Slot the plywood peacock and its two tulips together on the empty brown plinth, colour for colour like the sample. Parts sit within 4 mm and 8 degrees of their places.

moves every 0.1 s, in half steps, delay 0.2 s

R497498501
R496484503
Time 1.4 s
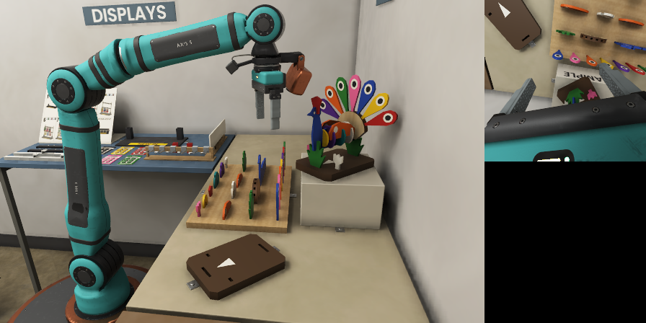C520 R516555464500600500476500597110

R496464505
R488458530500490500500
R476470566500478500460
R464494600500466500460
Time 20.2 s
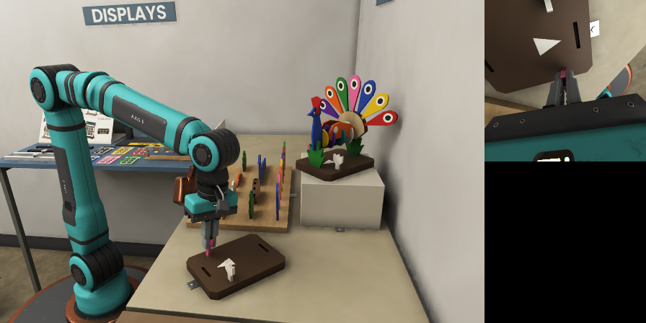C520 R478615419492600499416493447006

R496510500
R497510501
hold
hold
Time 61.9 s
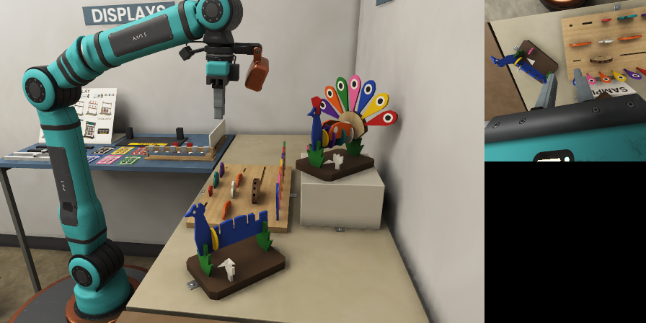C520 R486547459493600501499499600030

R491530608496452498500
R491536608496452498500
R490544610498452499500
R491552608497452501500
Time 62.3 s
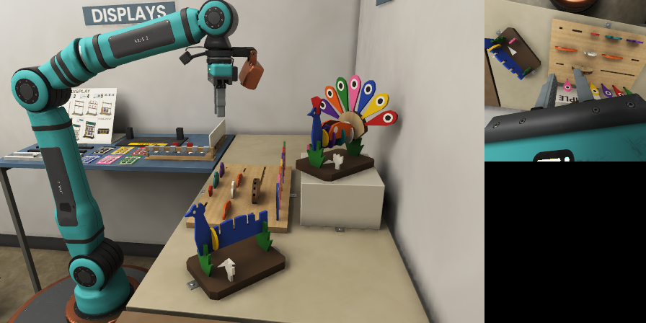C520 R485551477495600497471501596030

R491560608496452503500
R491568608496452503500
R491574608496452503500
R490582606496454505500
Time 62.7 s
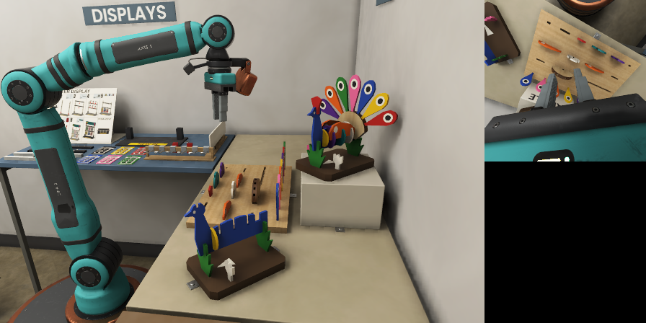C520 R484560495496600493446503584030

R490586606495454506500
R492590607495454506500
R492590607495452506500
R493590605496452505500
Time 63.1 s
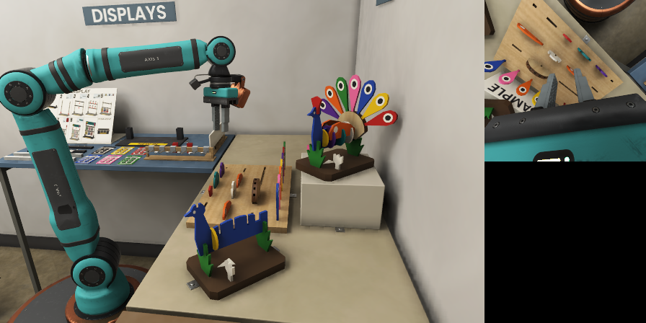C520 R482574512495599488425504566030

R493590605496452505500
R491592604495454506500
R492594602495454506500
R493596599495456506500
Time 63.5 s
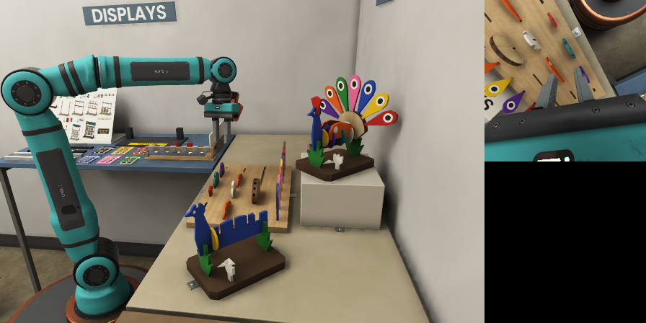C520 R481589530496599484410503543030

R494598579497464505500
R493598548498476504500
R494586517501486503500
R496564500
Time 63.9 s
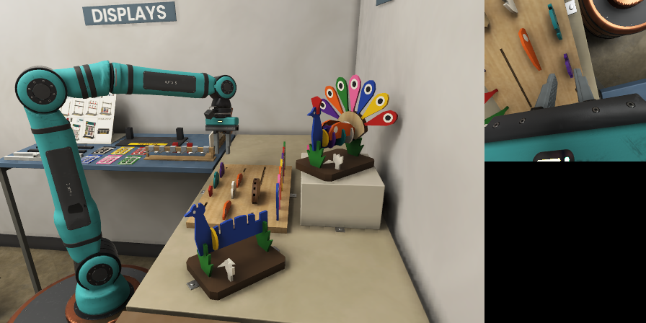C520 R480607546497598479402501519030

R498536495
R498516495
hold
hold
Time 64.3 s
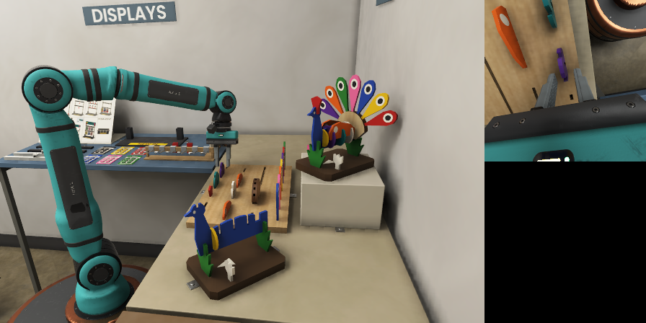C520 R480616546497598479401500516030

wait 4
R499498497
hold
hold
R498498499500500500470
hold
hold
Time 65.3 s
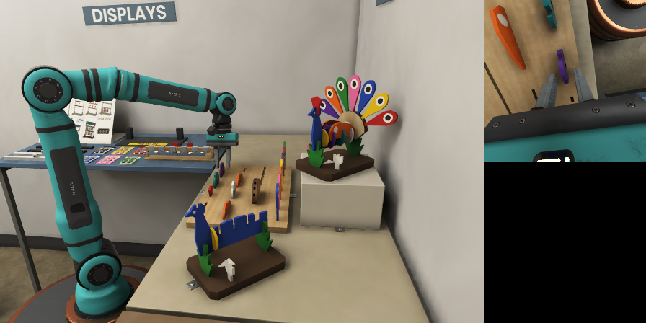C520 R480616546497598480401500516030

hold
hold
hold
R499486497
R499464497
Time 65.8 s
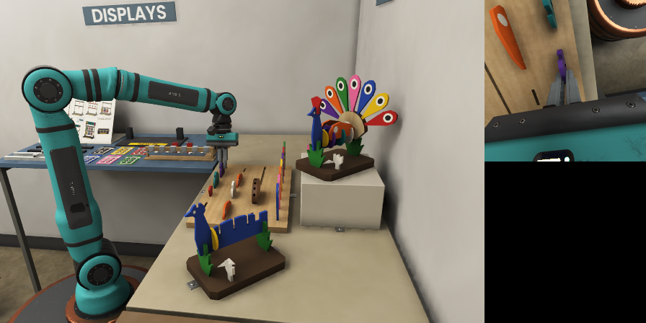C520 R480616546497598479401500516005

R498434490
R499404479501498498500
R498396453500492500500
R499412418498488499500
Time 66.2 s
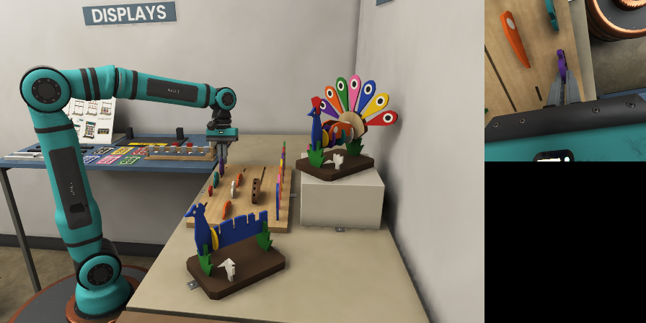C520 R480608545497598480401500516005

R502436388498482499500
R501456370498480499500
R503468362498478499500
R502474359498478499500
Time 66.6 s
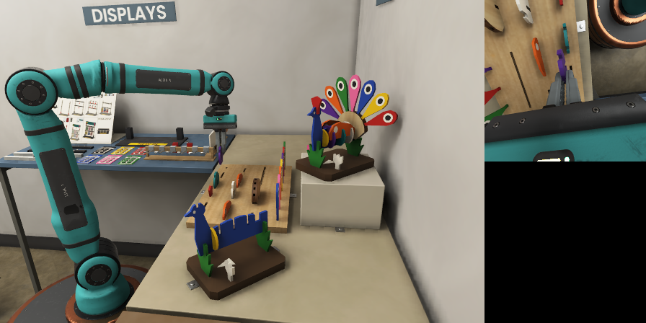C520 R480595526499598480400501505005

R502476359498478499500
R502476359498478499500
R502478359497478501500
R501476357497478501500
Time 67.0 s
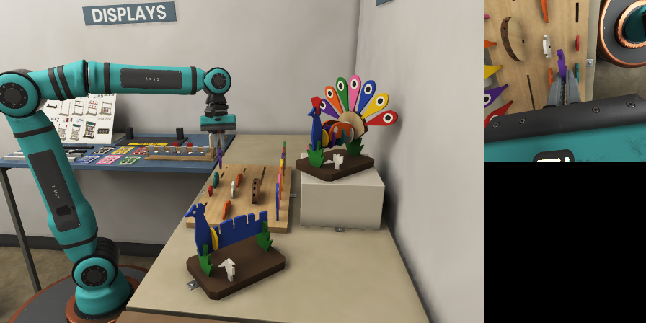C520 R481591506502598480400501494005

R501476357497478501500
R503476358498478499500
R502476359498478499500
R502476359498478499500
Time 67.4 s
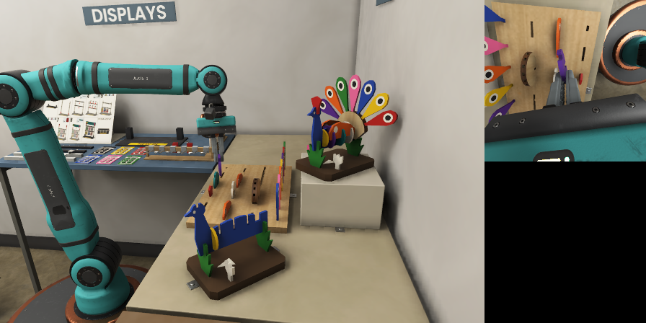C520 R482588483504598480402500482005

R502476359498480499500
R503478358498480499500
R503478358497478501500
R503476358497478501500
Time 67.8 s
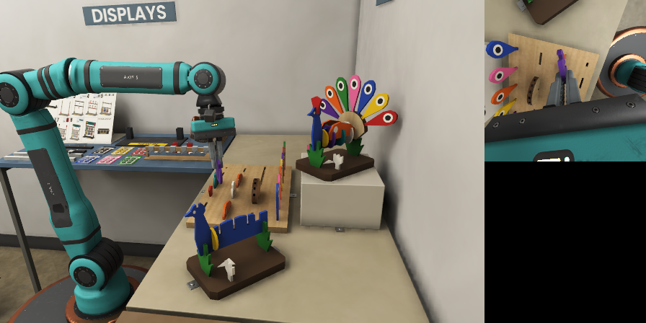C520 R483584460507598481405501470005

R502476359497478501500
R502476359498478499500
R502478359498478499500
R503478358498478499500
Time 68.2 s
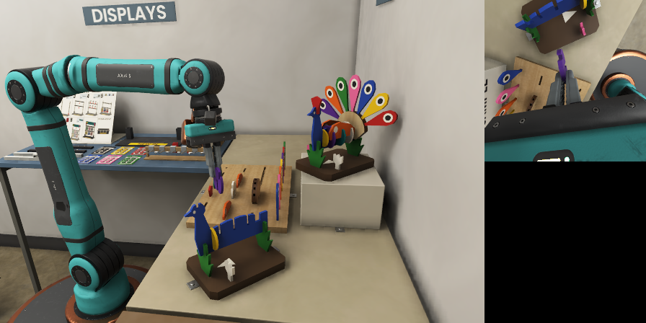C520 R483580437509598482409500458005

R501496375497482501500
R500522405497486501500
R500538443
R499538473498496499500
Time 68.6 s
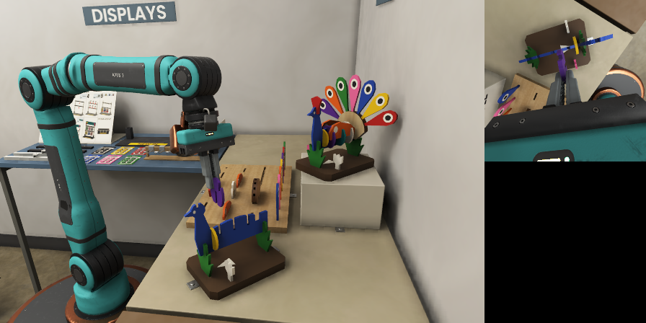C520 R484580414511598483415500447005

R498524490
hold
R497504501
hold
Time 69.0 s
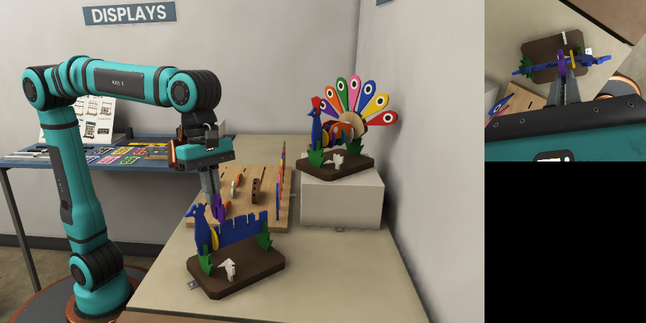C520 R484584412511598482416500446005

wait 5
R498496504
hold
hold
hold
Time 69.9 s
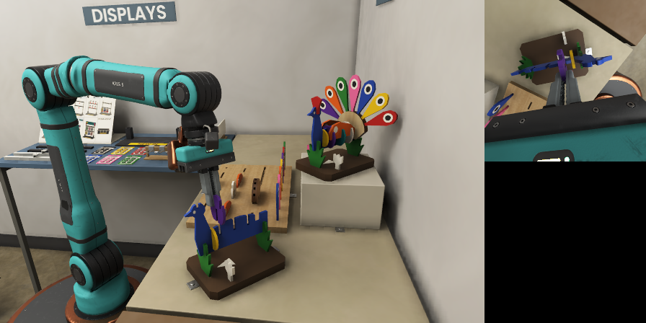C520 R484585412511598482416500446005

R497502501
R497508501
R497516501
R497524501
R497528501
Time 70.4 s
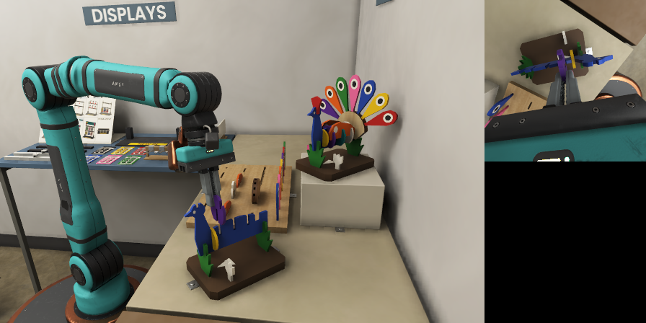C520 R484586412511598482416500446005

R497530501
R497530501
R497530501
R497530501
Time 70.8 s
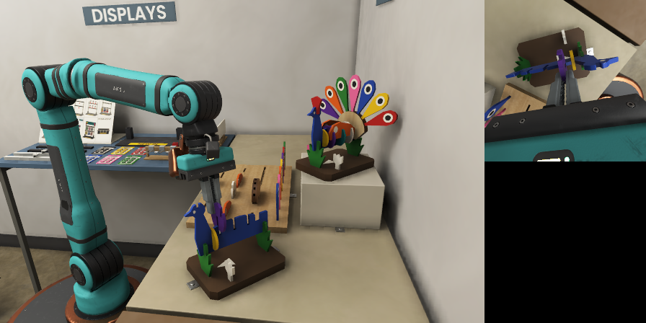C520 R484591412511598482416500446005

R497530501
R496530503
R497530501
R497526501
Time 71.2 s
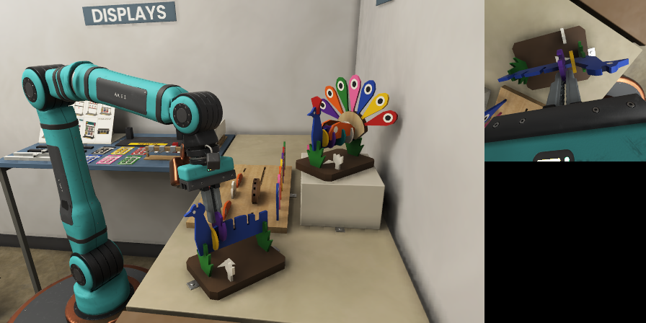C520 R484596412511598482416500446005

R499520502
hold
hold
hold
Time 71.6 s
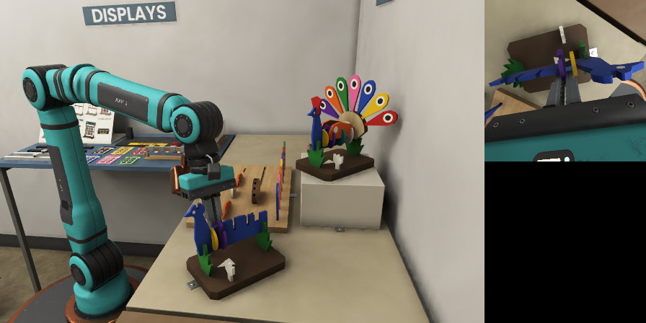C520 R484601412511598482416500446005

R497500501
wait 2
R497500501500500500510
R497500501500500500504
hold
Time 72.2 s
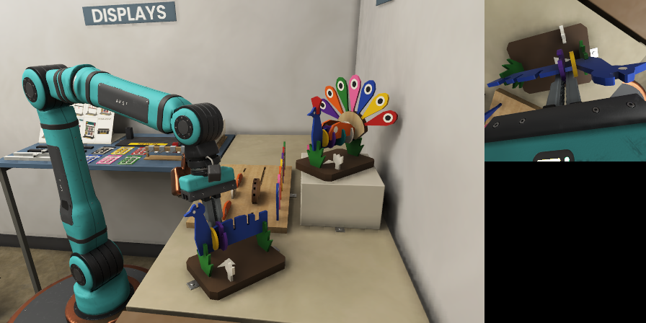C520 R484601412511598482416500446015

hold
R496486505
R494466508
R491436518
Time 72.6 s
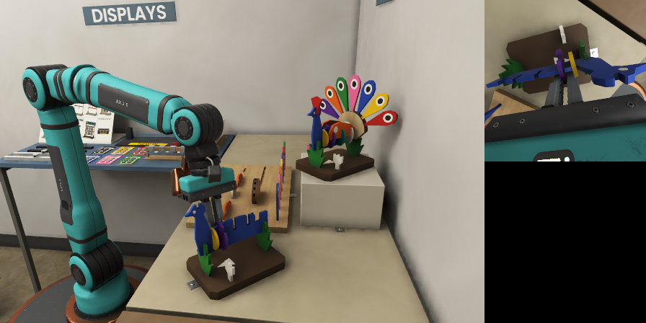C520 R484601412511598482416500446008

R488408530500502500500
R485406555503508499500
R483428587504514500500
R484462614506522501522
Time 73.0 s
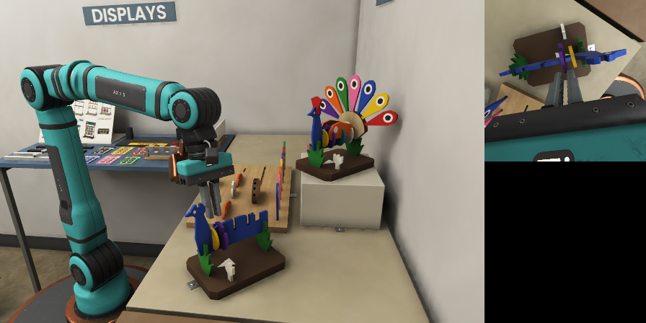C520 R483589417511598482415500447008

R486494628508526502500
R487512635508528502500
R487522635510528502500
R486524637510528502500
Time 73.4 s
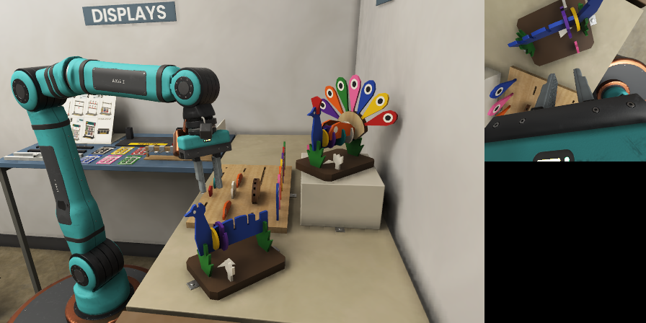C520 R481585436508598485409501460030

R488526638511528501500
R488524638509528500500
R488524638511528501500
R488526638510528502500
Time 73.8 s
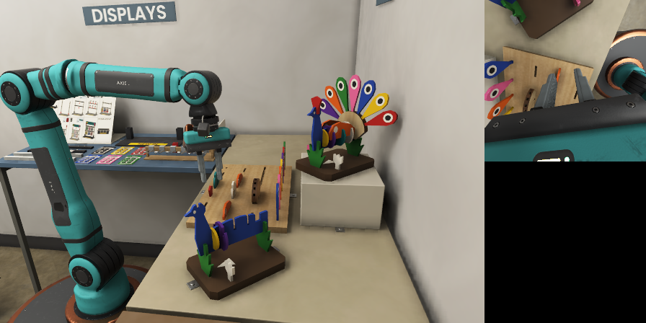C520 R479589459505599488403502475030

R488526638510528502500
R488526638511528501500
R488526638511528501500
R490526639511528501500
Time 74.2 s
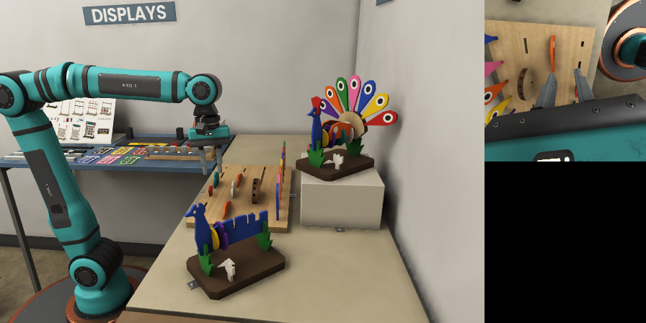C520 R477594481503600492400502491030

R490526639510530502500
R491538631510528502500
R491560617510524502500
R493578590509518500500
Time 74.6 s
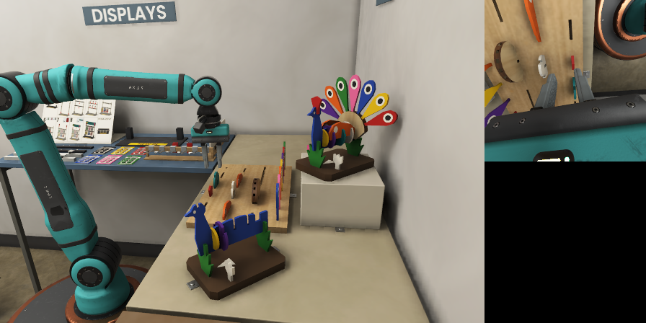C520 R476598504501600496400501508030

R495590557
R496580527503506499500
R498560510
R498536504
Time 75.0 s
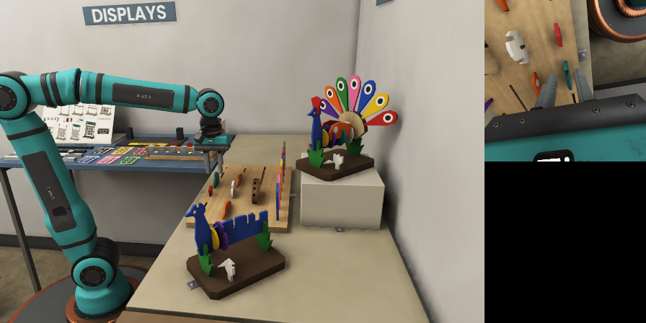C520 R475613516500600499401500516030

hold
hold
hold
hold
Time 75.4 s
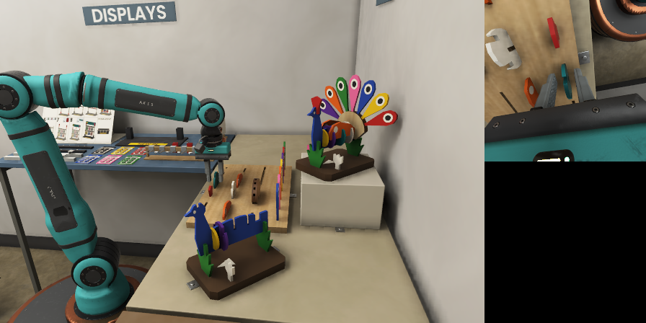C520 R475616516500600499401501516030

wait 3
R499500497
hold
hold
R498498499
hold
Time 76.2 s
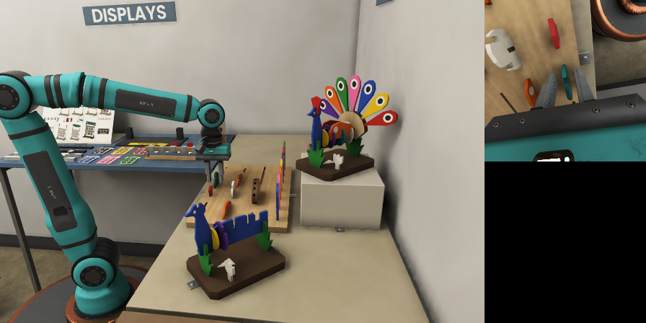C520 R475617516500600499401501516030

hold
R498498499500500500470
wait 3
R498486499
R498464499
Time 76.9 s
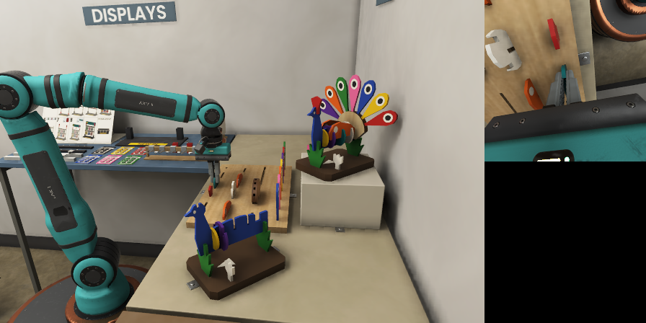C520 R475617516500600499401500516006

R501434494
R501404483500496500500
R507396457500492500500
R512408424500484500500
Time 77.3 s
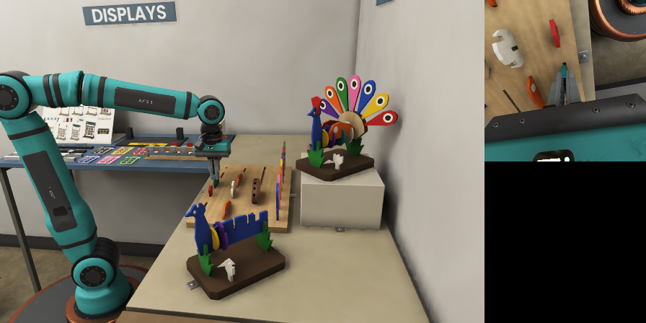C520 R475610515500600499401501516005

R518432396500480500500
R522452378500476500500
R524464370498474499500
R524470363498474499500
